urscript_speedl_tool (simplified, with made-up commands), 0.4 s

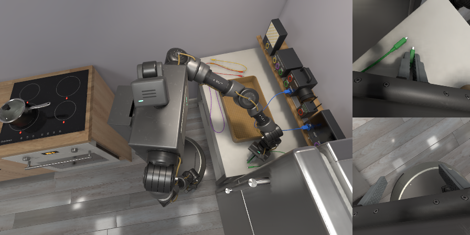R -68 1472 84, -31 88 -36, -95 -24 22, 110. L 351 1172 231, -39 84 -38, -70 0 71, 8. Base. Camera 1968, -8 90 42, 100 9 0

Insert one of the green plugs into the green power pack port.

right: speedl(in_tool([0.000, 0.000, 0.000, 0.00, 0.00, 0.00]), a=5)
right: rq_move(0)
left: speedl(in_tool([0.124, 0.016, -0.179, 0.01, 0.24, -0.22]), a=5)
left: rq_move(254)
set_base([0.000, 0.000, 0.000])
